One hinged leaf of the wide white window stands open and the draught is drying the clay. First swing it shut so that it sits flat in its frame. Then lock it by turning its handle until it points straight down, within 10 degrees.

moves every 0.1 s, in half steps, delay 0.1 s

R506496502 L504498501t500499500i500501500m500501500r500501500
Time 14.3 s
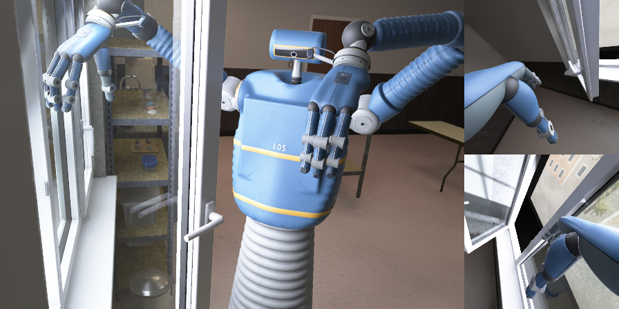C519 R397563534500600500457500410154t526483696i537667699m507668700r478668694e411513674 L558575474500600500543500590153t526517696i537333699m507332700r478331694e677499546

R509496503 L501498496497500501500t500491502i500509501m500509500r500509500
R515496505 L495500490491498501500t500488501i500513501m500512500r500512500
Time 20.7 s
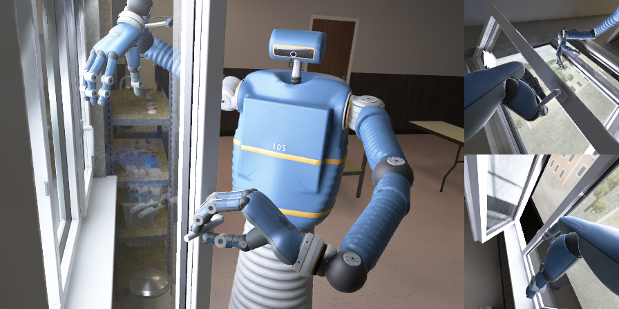C519 R413563560500600500457500410154t526483696i537667699m507668700r478668694e404528693 L494615448413542525535589472014t526447698i537406699m507408700r478410694e620597503

Lt500498499i500501499m500502499r500501500
Lt501489497i500505498m500505498
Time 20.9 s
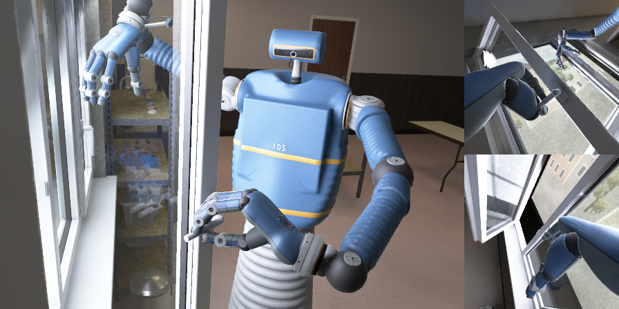C519 R413563560500600500457500410154t526483696i537667699m507668700r478668694e404528693 L494615448413542525535589472013t526446698i537406700m507407700r478412694e620597503

Lt502481494i500510496m500507497
L504496508t502477493i500512496m500508497
L495496515500496500500
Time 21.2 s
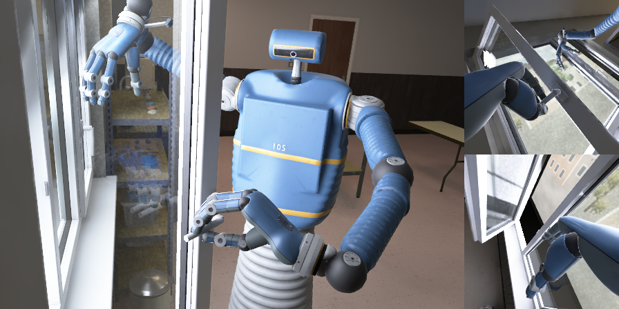C519 R413563560500600500457500410154t526483696i537667698m507668700r478668694e404528693 L494616448413542525535589472010t527444697i537407699m507408700r478412694e620597503

L482496528502494501500t502478493i499512496m501508497r500501500
L462496542503490499500
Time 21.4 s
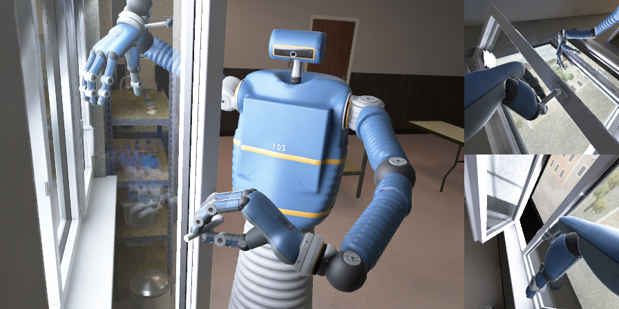C519 R413563560500600500457500410154t526483696i537667699m507668700r478668694e404528693 L494616448413543524536589472010t526444697i537407699m507408700r478412694e622597503

L442496559503488499500
L421496572503484499500
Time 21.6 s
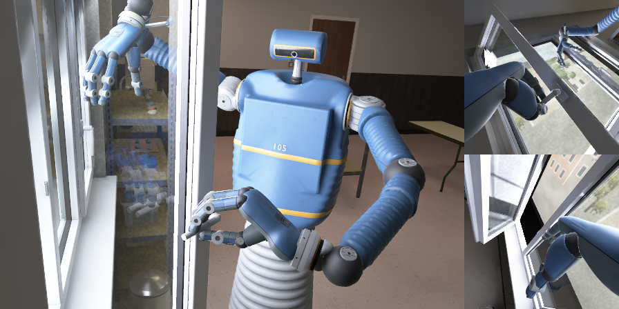C519 R414563560500600500457500410154t526483696i537667698m507668700r478668694e404529693 L491616451412543521538589474010t526444697i537408699m508408700r478413694e627596503

R499498504 L405496580504480499500
L393496580504478499500
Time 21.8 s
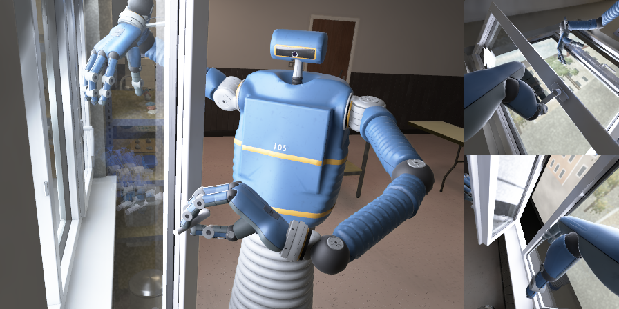C519 R414563560500600500457500410154t526483696i537667699m507668700r478668694e404529693 L484615456411544516540589477010t526444697i537408699m508408699r478413694e633597503

R499498502 L388496574504478499500
L388496568506478502500
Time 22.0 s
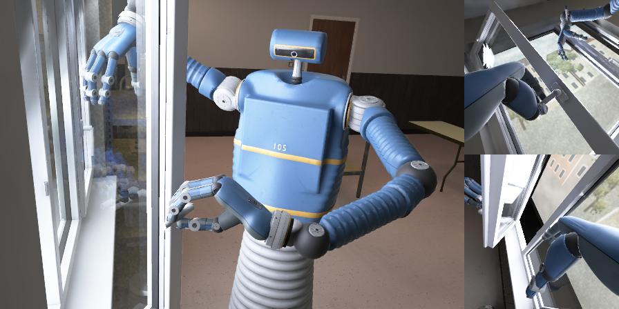C519 R413563560500600500457500410154t526483696i537667699m507668700r478668694e404528693 L474615463411544509542589482010t526444697i537408699m508409699r478413694e636598503

R501498503 L389498560506478502500
L388498551506478502500
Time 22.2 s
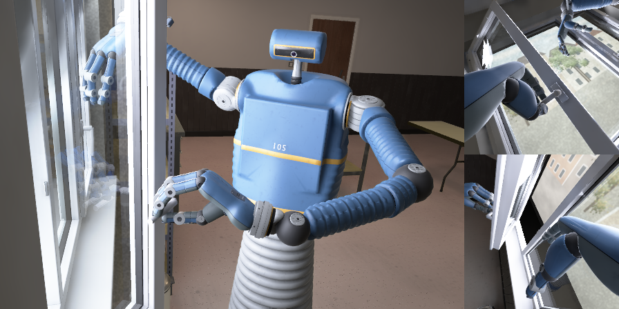C519 R413563561500600500457500410154t526483696i537667698m507668700r478668694e404528693 L464615468411545503544589486010t526444698i537408699m508409699r478413694e635601503

L385498546506480502500
L383498539506480502500
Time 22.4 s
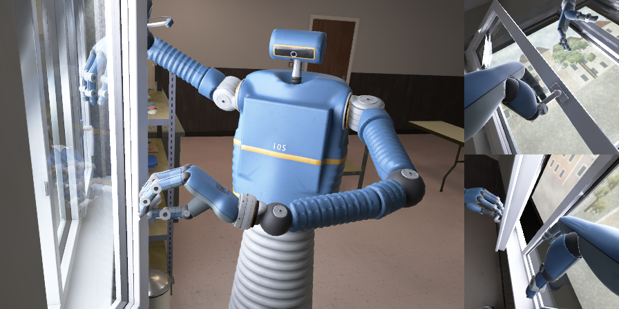C519 R413563561500600500457500410154t526483696i537667699m507668700r478668694e404528693 L454615472411545497545589491010t527444698i537408699m508409699r478413694e631605505

L381498534506480502500
L379498527506478502500
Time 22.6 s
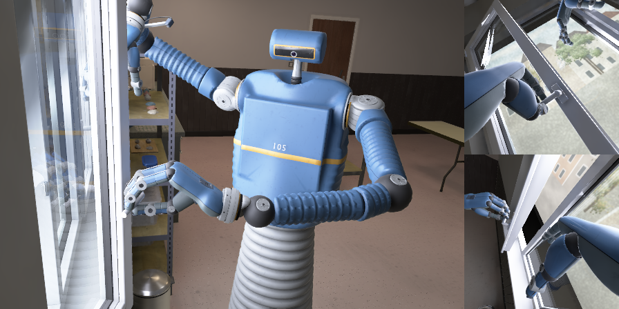C519 R413563561500600500457500410154t526483696i537667699m507668700r478668694e404528693 L444615475411545491546589495010t527445698i537408699m508409698r478413694e623611507

L381498521508478503500
R506496502 L389498515505478504500
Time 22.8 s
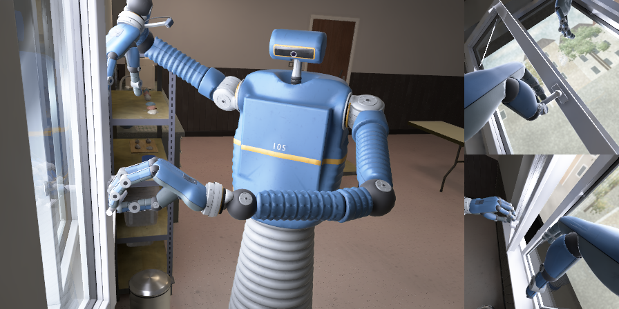C519 R413563561500600500457500410154t526483696i537667699m507668700r478668694e404528693 L433615477412546485546589499010t527445698i537408699m508409698r478413694e614617510

R506496500 L402498509503478503500
L420500507503480505500t502476492m500506499r500502499
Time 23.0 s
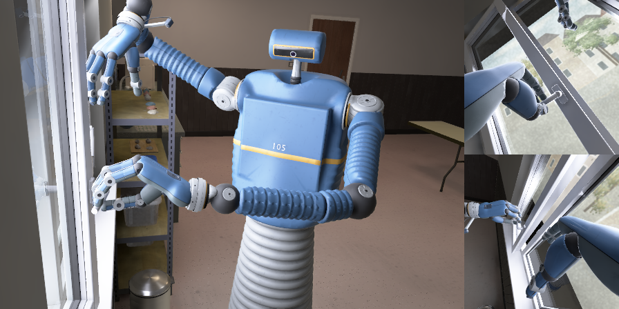C519 R413563561500600500457500410154t526483696i537667699m507668700r478668694e404528693 L422615478414546480546589504010t527445698i537408699m508410698r478413694e603623515

L435500503503482505500
L453500503501488504500
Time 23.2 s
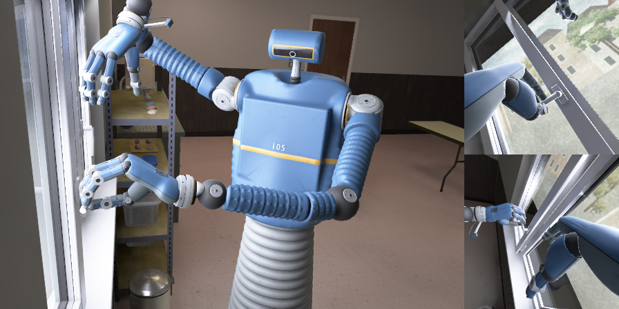C519 R413563560500600500457500410154t526483696i537667699m507668700r478668694e404528693 L416615478415546475546589506010t527445698i537408699m508409698r478413694e594628521

L465500503501490503500
L480500502
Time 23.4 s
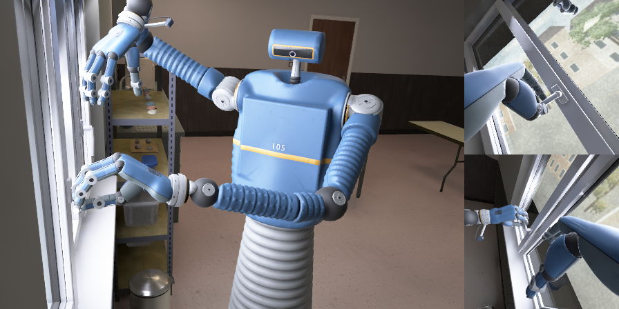C519 R413563560500600500457500410154t526483696i537667699m507668700r478668694e404528693 L412615477416545471545589508010t527445698i537408699m507409698r478413693e587632527

hold
hold
